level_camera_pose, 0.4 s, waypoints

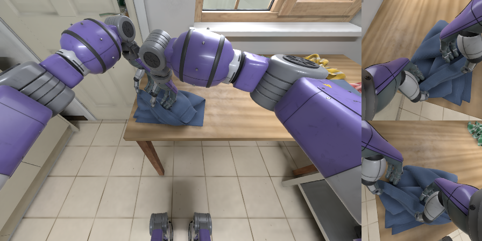R -91 359 340, -44 86 -25, 60 49 63, 37, tips 16 23 124, 21 74 125, 4 77 125, -13 74 122. L -168 361 423, -30 86 -41, -68 -49 -54, 37, tips 16 -24 124, 21 -74 125, 4 -77 125, -13 -76 122. Base. Head 0 54. Camera 1213, 0 81 58, 100 0 0
R477590335456586475560549563037t500500500i500500500m500500500r500500500 L458590356470586459432451446037t500500500i500500500m500500500r500500500 B500500500 E500500

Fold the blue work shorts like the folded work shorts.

R477591335456586475560549563032t499503499i500496499m500497500r500495500 L457591355470586459432451446031t499495499i500505499m500503500r500506500 B501500500
